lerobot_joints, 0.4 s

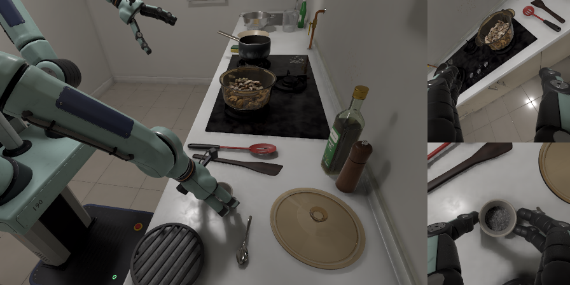R joints -10 44 -4 98 3 20 37, 708 -62 30, 35 35 -87, 71 -71 0, 66, tips 0 -48 176, 15 44 173, -15 37 164. L joints 11 -34 -27 130 -3 37 -7, 369 503 309, 74 0 -67, -37 -83 -41, 152, tips 0 92 177, 15 -91 178, -15 -91 178. Torso joints 523. Camera 807 -479 581, -18 74 -64, 98 19 -6
{"right_j1.pos": -10.1, "right_j2.pos": 44.4, "right_j3.pos": -4.1, "right_j4.pos": 98.1, "right_j5.pos": 2.7, "right_j6.pos": 19.6, "right_j7.pos": 37.3, "right_grip.pos": 43, "right_thumb_x.pos": 0.0, "right_thumb_y.pos": -47.7, "right_thumb_z.pos": 175.7, "right_index_x.pos": 15.2, "right_index_y.pos": 44.4, "right_index_z.pos": 173.3, "right_middle_x.pos": -15.2, "right_middle_y.pos": 37.1, "right_middle_z.pos": 164.1, "left_j1.pos": 11.1, "left_j2.pos": -33.6, "left_j3.pos": -27.2, "left_j4.pos": 130.5, "left_j5.pos": -3.3, "left_j6.pos": 37.5, "left_j7.pos": -6.6, "left_grip.pos": 100, "left_thumb_x.pos": 0.0, "left_thumb_y.pos": 92.0, "left_thumb_z.pos": 176.6, "left_index_x.pos": 15.2, "left_index_y.pos": -90.6, "left_index_z.pos": 178.0, "left_middle_x.pos": -15.2, "left_middle_y.pos": -90.6, "left_middle_z.pos": 178.0, "t1.pos": 523.3}

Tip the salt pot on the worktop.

{"right_j1.pos": -10.1, "right_j2.pos": 44.4, "right_j3.pos": -4.1, "right_j4.pos": 98.1, "right_j5.pos": 2.7, "right_j6.pos": 19.6, "right_j7.pos": 37.3, "right_grip.pos": 31, "right_thumb_x.pos": 0.0, "right_thumb_y.pos": -38.2, "right_thumb_z.pos": 174.8, "right_index_x.pos": 15.2, "right_index_y.pos": 36.5, "right_index_z.pos": 171.6, "right_middle_x.pos": -15.2, "right_middle_y.pos": 32.9, "right_middle_z.pos": 164.1, "left_j1.pos": 11.1, "left_j2.pos": -33.6, "left_j3.pos": -27.2, "left_j4.pos": 130.5, "left_j5.pos": -3.3, "left_j6.pos": 37.5, "left_j7.pos": -6.6, "left_grip.pos": 100, "left_thumb_x.pos": 0.0, "left_thumb_y.pos": 92.1, "left_thumb_z.pos": 176.5, "left_index_x.pos": 15.2, "left_index_y.pos": -90.7, "left_index_z.pos": 178.0, "left_middle_x.pos": -15.2, "left_middle_y.pos": -90.7, "left_middle_z.pos": 178.0, "t1.pos": 523.3}
